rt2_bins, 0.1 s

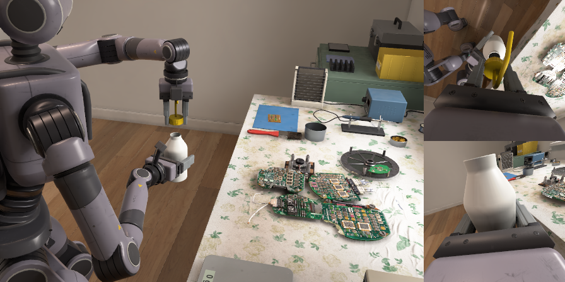R 448 -37 102, 87 48 -9, 48 -88 0, 74. L 429 -51 241, -1 1 -100, 90 -43 -1, 43. Camera -96 -1042 743, 49 74 -46, 84 -54 3

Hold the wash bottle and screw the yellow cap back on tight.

0 128 128 128 128 128 128 70 128 128 121 128 128 128 156
